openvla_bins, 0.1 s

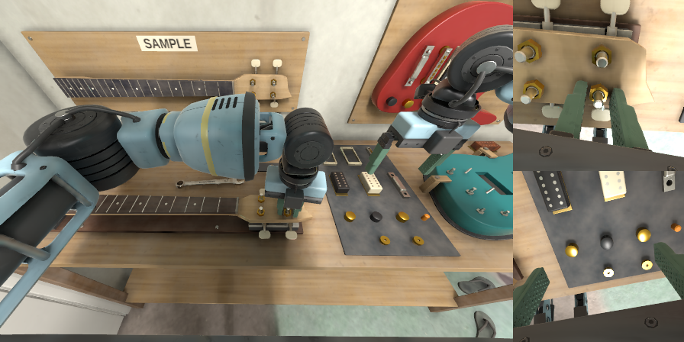R 311 -7 394, 0 69 72, 100 1 -1, 110. L 75 93 427, 0 69 73, 99 12 -12, 25. Base. Camera 1296, 0 -69 -72

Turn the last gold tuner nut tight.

128 128 128 128 128 128 253 128 125 125 128 128 128 72 128 128 128
